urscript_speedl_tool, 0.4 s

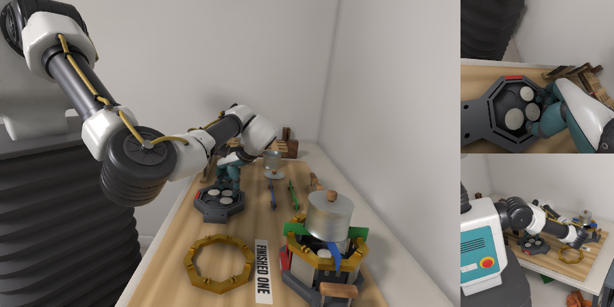R -3 347 623, -1 100 0, -64 0 76, 28, tips 15 17 125, 15 76 125, 6 43 74, -10 40 66, -22 39 59. Base. Camera 391, 0 35 94, 100 -1 0

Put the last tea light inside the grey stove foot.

speedl(in_tool([-0.064, 0.041, -0.151, 0.00, 0.00, 0.11]), a=5)
rq_move(181)
set_thumb([0.000, 0.000, 0.000])
set_index([0.000, 0.000, 0.000])
set_middle([0.000, 0.000, 0.000])
set_ring([0.000, 0.000, 0.000])
set_little([0.000, 0.000, 0.000])
set_base([0.000, 0.000, 0.000])
